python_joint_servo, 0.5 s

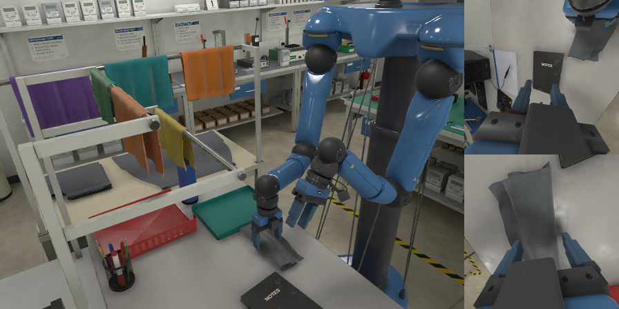R joints -23 12 88 0 -101 -64, 477 -46 32, -1 0 -100, 100 -5 -1, 82. L joints -15 7 129 -6 -106 -81, 506 124 229, 49 -3 -87, -87 4 -49, 40. Torso joints 675. Base. Camera 1057 674 834, -48 -76 -45, -83 56 -5
right.servo_j([-0.405, 0.216, 1.543, -0.001, -1.766, -1.113])
right.gripper.move(0.082)
left.servo_j([-0.261, 0.115, 2.252, -0.099, -1.856, -1.413])
left.gripper.move(0.040)
torso.move(0.675)
base.move(0.000, 0.000, 0.000)

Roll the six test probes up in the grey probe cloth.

right.servo_j([-0.406, 0.213, 1.496, -0.001, -1.716, -1.112])
right.gripper.move(0.079)
